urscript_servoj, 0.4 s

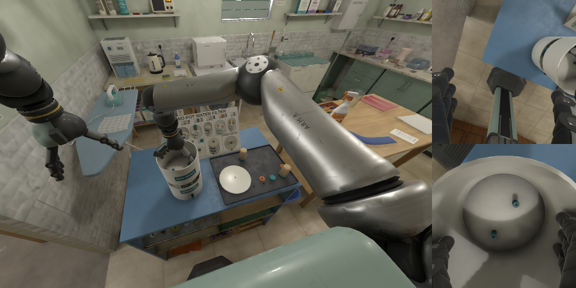R joints 105 -1 -114 73 -71 22 114, 571 35 1105, 0 -1 -100, 64 77 -1, 126, tips 0 -78 142, 23 75 145, 0 80 143, -23 76 144. L joints 145 40 -131 111 -75 36 -98, 485 263 1290, 0 0 -100, 35 -94 0, 126, tips 0 76 145, 23 -74 147, 0 -74 147, -23 -74 147. Torso joints 893. Base. Head -16 46. Camera 134 -17 1621, 67 -19 -72, -27 -96 0
servoj([1.8385, -0.0254, -1.9958, 1.2741, -1.2370, 0.3780, 1.9961]) # right
rq_move(0) # right
set_thumb([0.000, -0.078, 0.142]) # right
set_index([0.023, 0.075, 0.145]) # right
set_middle([0.000, 0.080, 0.143]) # right
set_ring([-0.023, 0.076, 0.144]) # right
servoj([2.5312, 0.6953, -2.2810, 1.9424, -1.3173, 0.6295, -1.7178]) # left
rq_move(0) # left
set_thumb([0.000, 0.076, 0.145]) # left
set_index([0.023, -0.074, 0.147]) # left
set_middle([0.000, -0.074, 0.147]) # left
set_ring([-0.023, -0.074, 0.147]) # left
set_torso([0.893])
set_base([0.000, 0.000, 0.0000])
set_head([-0.2761, 0.8030])

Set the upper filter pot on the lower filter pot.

servoj([1.8351, -0.0290, -1.9940, 1.2708, -1.2391, 0.3741, 2.0019]) # right
set_thumb([0.000, -0.105, 0.123]) # right
set_index([0.023, 0.092, 0.135]) # right
set_middle([0.000, 0.097, 0.133]) # right
set_ring([-0.023, 0.093, 0.135]) # right
servoj([2.5325, 0.6989, -2.2818, 1.9450, -1.3173, 0.6284, -1.7188]) # left
